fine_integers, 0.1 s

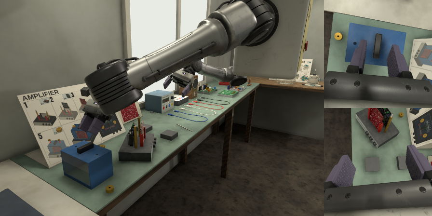R 404 -30 993, 14 80 -58, 96 4 29, 94. L 479 419 924, 0 67 -74, 100 0 0, 40. Base. Camera -113 850 1209, 53 -79 -29, -83 -56 0
40422,-3047,99319,-15622,-18830,-11046,9400,47850,41881,92411,-17905,-17949,-6842,3972,0,0,0

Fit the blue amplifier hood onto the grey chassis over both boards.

40414,-3043,99315,-15623,-18829,-11045,9400,48041,43214,91013,-17894,-17975,-6835,3972,3,-7,-1
